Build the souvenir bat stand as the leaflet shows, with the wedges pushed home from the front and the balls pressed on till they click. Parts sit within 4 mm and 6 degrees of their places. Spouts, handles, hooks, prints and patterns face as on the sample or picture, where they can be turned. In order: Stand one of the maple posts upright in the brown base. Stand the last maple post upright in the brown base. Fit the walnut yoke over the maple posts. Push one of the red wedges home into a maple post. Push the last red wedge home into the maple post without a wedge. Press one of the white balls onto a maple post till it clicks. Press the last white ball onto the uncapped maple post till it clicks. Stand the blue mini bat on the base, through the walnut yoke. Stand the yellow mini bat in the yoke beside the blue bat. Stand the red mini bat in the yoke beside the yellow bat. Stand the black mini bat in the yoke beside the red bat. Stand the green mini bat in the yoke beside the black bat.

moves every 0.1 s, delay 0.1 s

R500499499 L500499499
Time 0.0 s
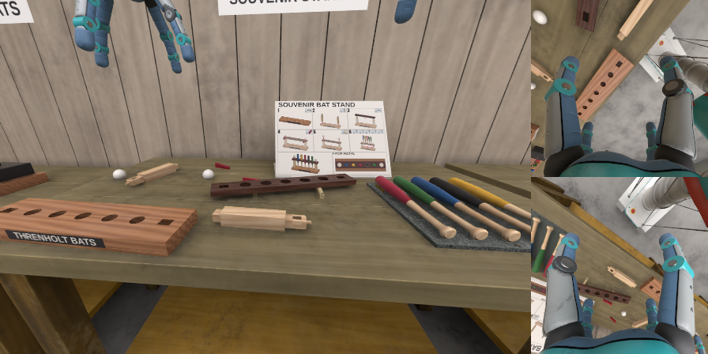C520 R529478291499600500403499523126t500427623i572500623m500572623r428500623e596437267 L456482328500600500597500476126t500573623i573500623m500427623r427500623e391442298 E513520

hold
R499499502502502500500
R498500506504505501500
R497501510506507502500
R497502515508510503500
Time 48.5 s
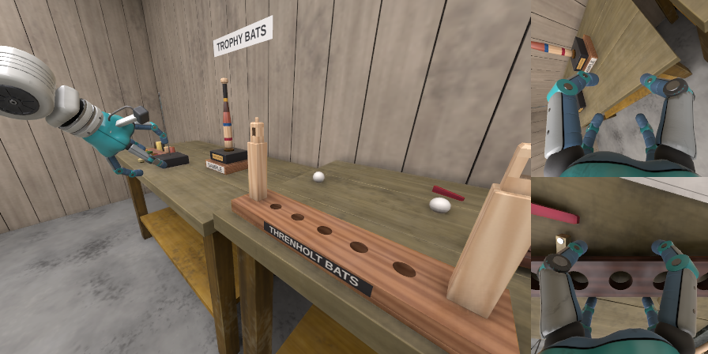C520 R635551289501600499530499405104t500442623i560500623m500559623r440500623e637458229 L434526359529563572579527445076t500545623i545500623m500455623r455500623e361489274 E513520

Ri495500500m500495500r505500500
Ri495500500m500495500r505500500
Rt500501500i495500500m500495500r505500500
Rt500502500i495500500m500495500r505500500
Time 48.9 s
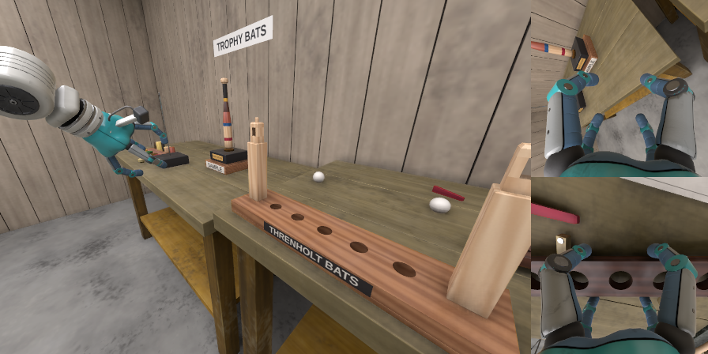C520 R635551289501600499530499405097t500444623i554500623m500554623r446500623e637458229 L434526359529563572579527445076t500545623i545500623m500455623r455500623e361489274 E513520

Rt500503500i495500500m500495500r505500500
Rt500504500i495500500m500495500r505500500
Rt500504500i495500500m500495500r505500500
Rt500504500i495500500m500495500r505500500
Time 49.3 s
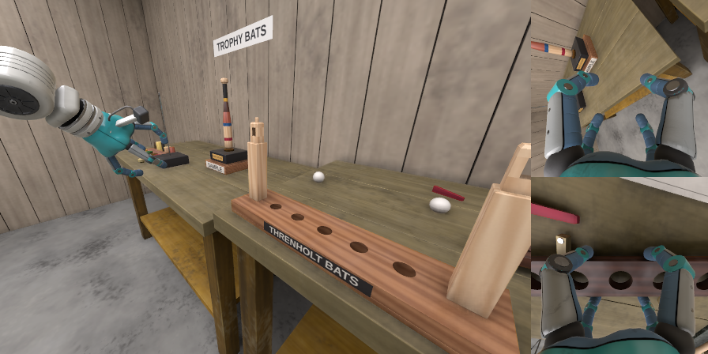C520 R635551289501600499530499405088t500448623i550500623m500550623r450500623e637458229 L434526359529563572579527445076t500545623i545500623m500455623r455500623e361489274 E513520

Rt500503500i500500501m500501500r501500500
Rt500504500m500501500
Rt500509500i484500499m500484499r516500499
Rt500520498i467500493m500466493r532500493
Rt500529494i456500485m500455485r544500485
Ri458500486m500458486r542500486
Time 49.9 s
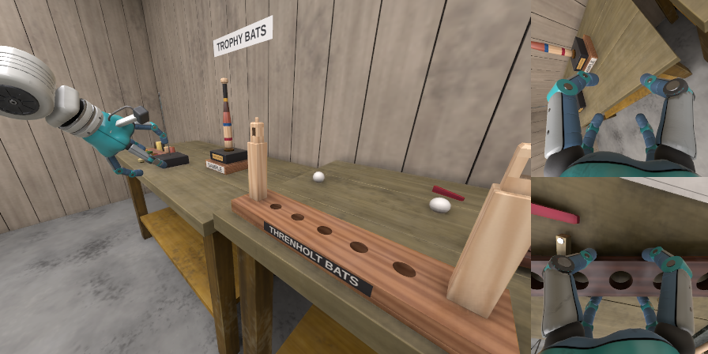C520 R635551289501600499530499405080t500453623i547500623m500546623r454500623e637458229 L434526359529563572579527445076t500545623i545500623m500455623r455500623e361489274 E513520

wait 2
R500489499
R498478500
R489464503500501500500
R479456505500502500500
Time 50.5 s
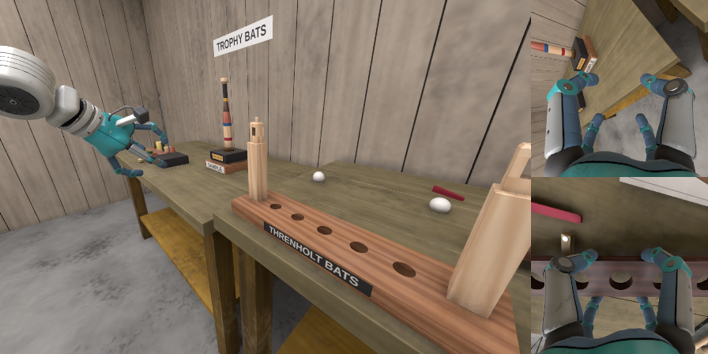C520 R634545289501600499530499405080t500453623i547500623m500546623r454500623e637454226 L434526359529563572579527445076t500545623i545500623m500455623r455500623e361489274 E513520

R465458509500503500500
R455465511500504500500e491484512
R450469513500505500500e488483518
R449470513500505500500e486484521
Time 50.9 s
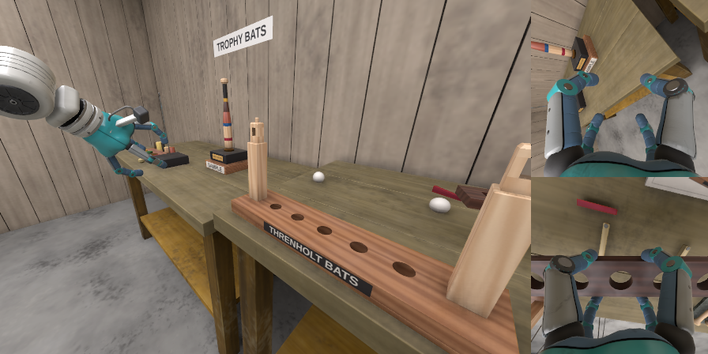C520 R621530293501600499526499403080t500453623i547500623m500546623r454500623e635449228 L434526359529563572579527445076t500545623i545500623m500455623r455500623e361489274 E513520

R449469514500504500500e484485523
R450469513500504500500e482484523
R450469513500504501500
R449470513500505501500
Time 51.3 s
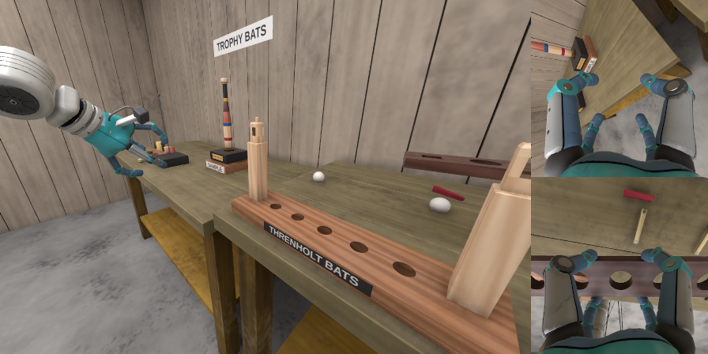C520 R599517300501600499519499402080t500453623i547500623m500546623r454500623e628442237 L434526359529563572579527445076t500545623i545500623m500455623r455500623e361489274 E513520

R449471513500505500500
R448471514500504500500
R448473514500504500500e468484525
R448474514500505501500e465485524
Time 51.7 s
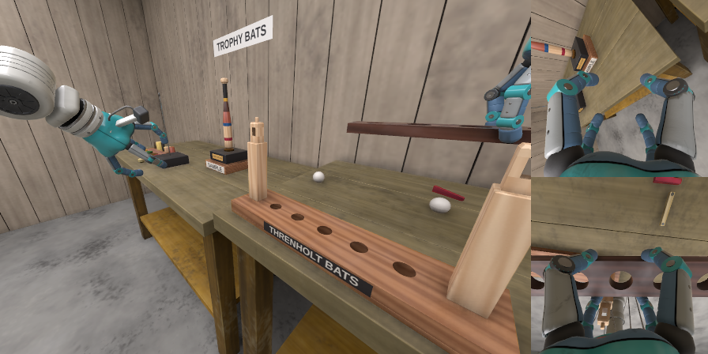C520 R576505306501600499512499401080t500453623i547500623m500546623r454500623e617435249 L434526359529563572579527445076t500545623i545500623m500455623r455500623e361489274 E513520

R447476514501505501500e462487523
R446479514501504500500
R445484515500504500500
R444489515500505500500
